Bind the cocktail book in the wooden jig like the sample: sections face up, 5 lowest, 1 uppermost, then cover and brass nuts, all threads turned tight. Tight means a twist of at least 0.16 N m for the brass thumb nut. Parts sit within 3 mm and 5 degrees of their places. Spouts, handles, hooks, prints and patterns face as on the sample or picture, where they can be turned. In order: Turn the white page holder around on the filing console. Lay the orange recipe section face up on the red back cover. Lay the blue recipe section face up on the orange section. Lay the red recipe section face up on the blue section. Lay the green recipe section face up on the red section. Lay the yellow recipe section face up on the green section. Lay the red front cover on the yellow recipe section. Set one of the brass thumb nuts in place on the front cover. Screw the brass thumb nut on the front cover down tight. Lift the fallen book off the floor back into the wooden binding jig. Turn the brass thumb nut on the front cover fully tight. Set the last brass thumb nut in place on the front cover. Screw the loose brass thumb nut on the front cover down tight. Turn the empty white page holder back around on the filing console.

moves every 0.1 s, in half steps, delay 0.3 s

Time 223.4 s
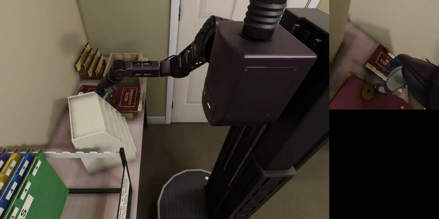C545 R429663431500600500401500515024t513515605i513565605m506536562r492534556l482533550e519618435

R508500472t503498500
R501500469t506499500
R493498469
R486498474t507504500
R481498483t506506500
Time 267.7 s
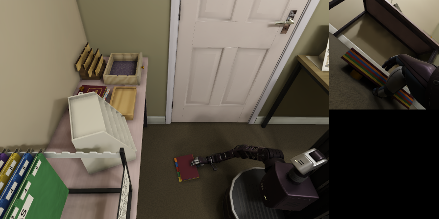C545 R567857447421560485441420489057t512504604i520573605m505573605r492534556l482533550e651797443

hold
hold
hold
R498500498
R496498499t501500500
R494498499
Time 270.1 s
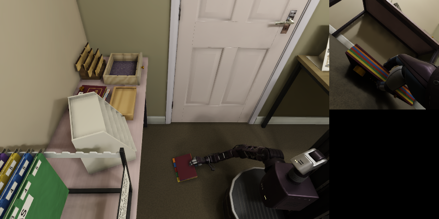C545 R563854446421560485441420489028t513522603i519563605m505563604r492534553l482533548e649796444

R488466498501500494500m500499501r500500501
R483462497503500491500i500499500
R479462495502500488500t500503500
R475462494504500485500t500505499m500500499
R473464494503500481500t500506499
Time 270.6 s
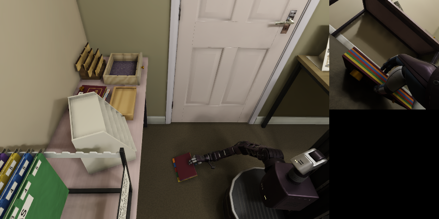C545 R561848446423563486438422489041t512510605i520563606m505563606r492533555l482533550e654792449

R469464495504500477500t500507499
R465464494504500473500t500506499
R463466494505500471500t500506499
R463468494505500471500
R466474493506500473500t501505500
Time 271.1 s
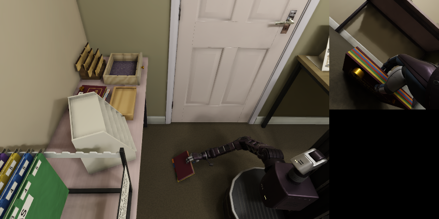C545 R555840445434574488427433487037t512513604i520563605m505563605r492533555l482533550e655786454

R466476493504500475500
R468480493504500477500
R473482494503500481500
R479488495504500485500
R488492498503500491500t500501500
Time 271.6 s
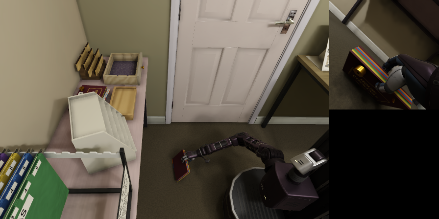C545 R547834443452587491414451485033t513517604i520563605m505563605r492533555l482533550e648780459

R494496499501500496500
hold
R500498500t500501500
Rt500501500
R500500500t500500499
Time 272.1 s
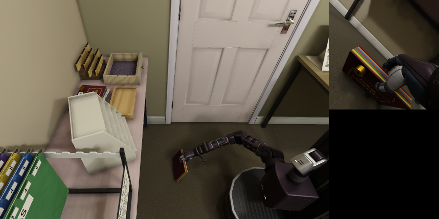C545 R544832443460591493410459484033t513518604i520563605m505563605r492533555l482533550e642776460

R498504498t500500499
R496508499
R496510499t500501500
R498508498t500500501i500495500m500496500
hold
R500500500i500495500m500496500
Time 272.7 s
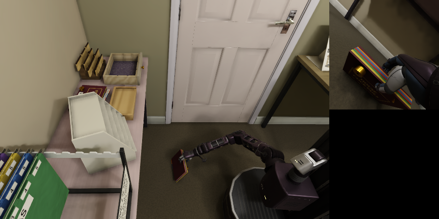C545 R543834443460591493410459484035t513516604i520563605m505563605r492533555l482533550e642776460

Ri500495500m500496500
R502498500i500495500m500496500
Ri500495500m500496500
Rt500502499i500499500m500496500
Ri500500499m500496500
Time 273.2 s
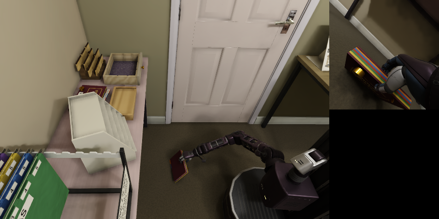C545 R543835443460591493410459484030t512514605i520556605m505557605r492533555l482533550e641777459

Ri500501499m500496500
R500498500t500504500i500499500m500501500
Rt501516498i499494499m500496498r500501499
Rt503532491i498486496m499488494r500500498l500501498
Rt505544481i497479491m499480490r500500497l501500498
Rt505544479i496478490m499480489l501500498
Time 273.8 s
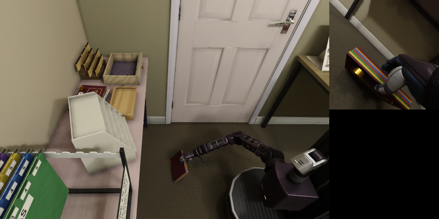C545 R543835443460591493410459484028t513513605i520554605m505553605r492533555l482533550e641777459

R500494500501500496500t505546477i495475489m499477488r500500498l501500498
R500488498502498489500t506547476i491477490r500500498l500500498
R500472500503498483500i491480491m497477487r500500498l500500498
R502458502504500477500i495478489m497476486r500500498l500500498
R506446501506500475500t510546476i495476489r500500498
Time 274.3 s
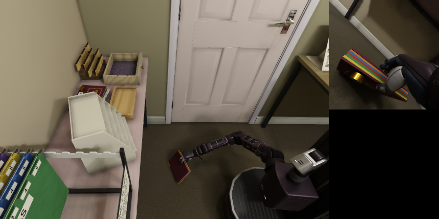C545 R543834443461592493410460484023t509516605i523551605m507553605r492534552l483533547e641777459

R510440500506500473500i495476488r500501498l500501498
R516442501506500473500i495476488
R521446503504500475500r500501499
R519456503503500479500r499501499l500501499
R515468504502500486500i495475488
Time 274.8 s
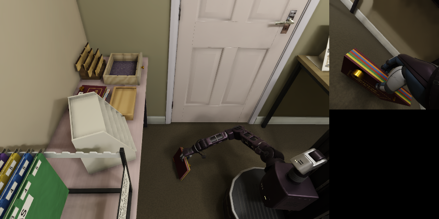C545 R545824443479598496404479482023t511517605i522553606m506553605r492534549l482534544e638768464

R510482500502500489500t508546476r500501499
Rr500501499
Rr500501499
hold
hold
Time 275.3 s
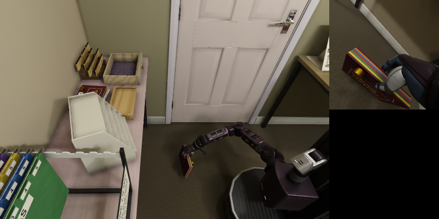C545 R549817444493600499402493482024t513517605i520553606m506553605r492535547l482535543e638761466

Rm498477486
hold
hold
Ri496474487
hold
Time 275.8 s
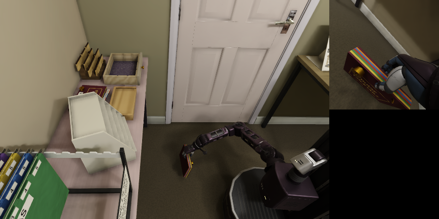C545 R549817444493600499402493482024t514517605i520553606m505552605r492536547l482535543e638761466

R500490500t505546476e502494500
R500476500e502482500
R500460500e500464500
R500446498e500452502
R500438500e502448502
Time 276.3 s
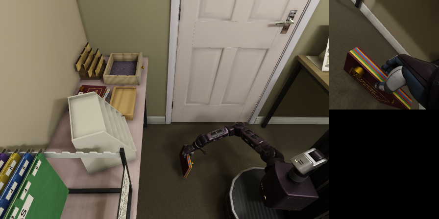C545 R549816444493600499402493482023t514517605i521553606m505552605r492536547l482535543e638761466

R500438500e502448502
R500446500e502450502
R500454498e500454500
R500452500e500454500
R502450500e502452500
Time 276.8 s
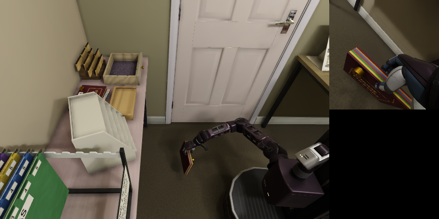C545 R549804444493600499402493482023t514517605i521553606m505552605r492536547l482535543e638751466

R502448500e502450502
R502452498t505546476e500454500
R500454500e500454500
R500460500e500458498
R500472500e500468498
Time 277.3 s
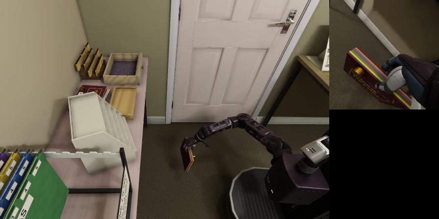C545 R549793444493600499402493482023t514517605i521553606m505552605r492536547l482535543e638739466

hold
hold
hold
hold
hold
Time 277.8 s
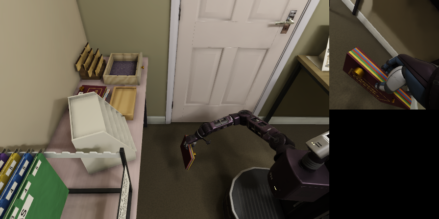C545 R549787444493600499402493482023t513517605i521553606m505552605r492536547l482535543e638731466

hold
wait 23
R510500496500504498500
R521504493499510496500t505545477
R535510488499516492500
R544512485498520490500
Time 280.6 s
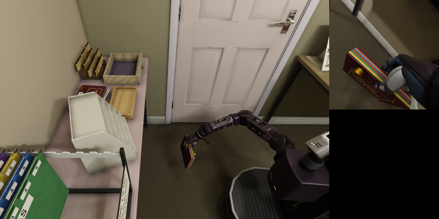C545 R549787444493600499402493482023t513517605i521553606m505552605r492536547l482535543e638731466

R558516480498522488500
R567520479498524488500
R579526477498524488500t506546477
R587530474496524488500
R592532471496522488500i495474486
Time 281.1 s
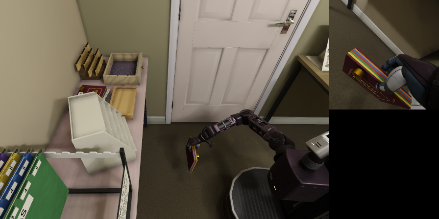C545 R557790441499600498400499495023t512517605i521553606m505552605r492536547l482535543e642731467

R594534470498522488500
R594534470498522488500
R592536471498524488500t507546477
R592538471498524486500i496474487
R589538473498524488500
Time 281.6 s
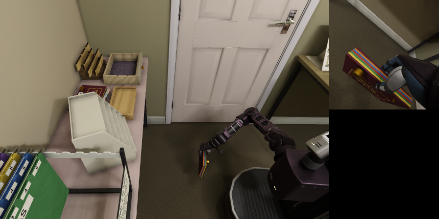C545 R578798435508600496401508514023t512517605i520553605m505552605r492536547l482535543e651728469

R587540474498524488500
R581540475496522488500
R571540478496522487500
R560538482498522486500
R544536487498522488500e505526491
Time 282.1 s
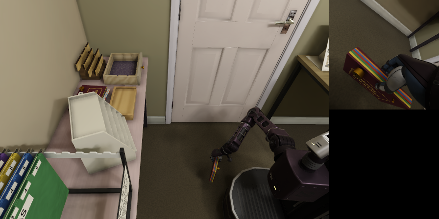C545 R600807429516598492407518533023t512517605i520553605m505552605r492536547l482535543e657729469

R533532491498520490500e503524491
R519526493499516492500e499520492
R512520496499512492500
hold
R500502500
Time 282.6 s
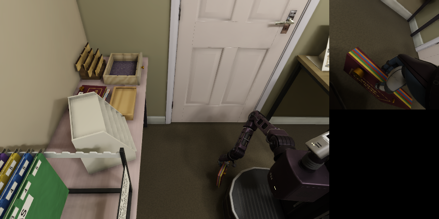C545 R614817425523596486416527548023t513517605i520553606m505552605r492536547l482535543e659735467

hold
hold
hold
hold
hold
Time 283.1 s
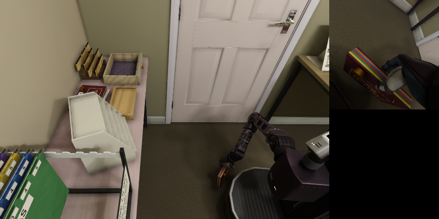C545 R615819424525595484420530552023t513517605i520553606m505552605r492536547l482535543e659737466

hold
R500496500t506546477
R500492500
R500486500e500488500
R500478500e500480500
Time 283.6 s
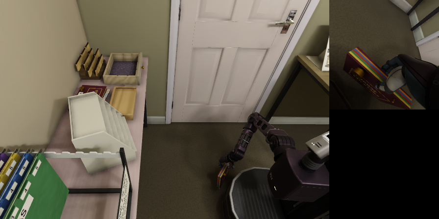C545 R615819424525595484420530552023t513517605i520553606m505552605r492536547l482535543e659737466

R500470500e500470500
R500464500e500464500
R500456500e500458500
R500450500e500452502
R500444498e498448502
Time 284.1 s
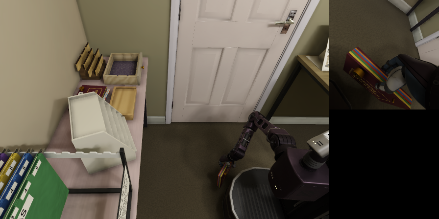C545 R615816424525595484420530552023t513517605i520553606m505552605r492536547l482535543e659734466

R500444500e498446502
R500446500e498448502
R500454500e500454500
R500452498e500454500
R500452498e500452500
